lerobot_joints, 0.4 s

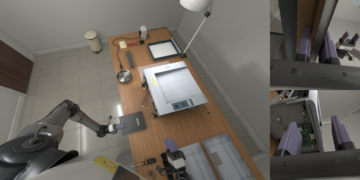R joints 38 66 -120 138 -92 -62 26, 237 -170 257, 78 63 0, 0 0 100, 55. L joints 23 40 -117 86 -113 -67 55, 203 137 5, 62 -79 0, 0 0 100, 17. Torso joints 460. Base. Head 24 66. Camera 214 24 826, 37 17 -91, 41 -91 0
{"right_j1.pos": 37.7, "right_j2.pos": 66.1, "right_j3.pos": -119.8, "right_j4.pos": 138.4, "right_j5.pos": -92.2, "right_j6.pos": -61.5, "right_j7.pos": 25.7, "right_grip.pos": 59, "left_j1.pos": 22.6, "left_j2.pos": 40.4, "left_j3.pos": -117.0, "left_j4.pos": 85.9, "left_j5.pos": -112.6, "left_j6.pos": -67.0, "left_j7.pos": 55.2, "left_grip.pos": 18, "t1.pos": 459.9, "forward.pos": 0.0, "left.pos": 0.0, "turn_left.pos": 0.0, "pan.pos": 24.0, "tilt.pos": 66.0}

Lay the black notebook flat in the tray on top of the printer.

{"right_j1.pos": 37.7, "right_j2.pos": 66.1, "right_j3.pos": -119.8, "right_j4.pos": 138.5, "right_j5.pos": -92.2, "right_j6.pos": -61.5, "right_j7.pos": 25.7, "right_grip.pos": 59, "left_j1.pos": 22.8, "left_j2.pos": 41.0, "left_j3.pos": -116.9, "left_j4.pos": 87.1, "left_j5.pos": -112.6, "left_j6.pos": -66.7, "left_j7.pos": 54.7, "left_grip.pos": 0, "t1.pos": 459.8, "forward.pos": 0.1, "left.pos": -0.1, "turn_left.pos": 0.0, "pan.pos": 23.9, "tilt.pos": 66.0}
